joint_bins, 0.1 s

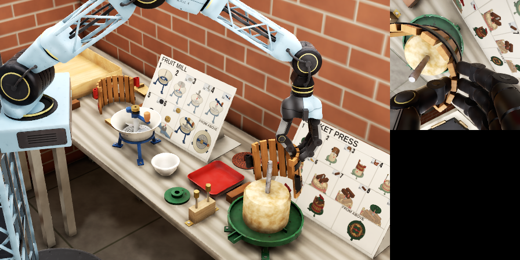R joints 22 47 8 76 -16 57 0, 826 -282 305, 0 -13 -99, 99 -16 2, 4, tips 0 -15 175, 30 10 178, 0 12 178, -30 6 176. Torso joints 594. Base. Camera 278 -1556 1218, 16 83 -53, 98 -18 0

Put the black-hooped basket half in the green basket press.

128 133 128 120 129 138 125 0 128 128 128 128 128 128 128 128 128 128 128 128 128 128 128 128
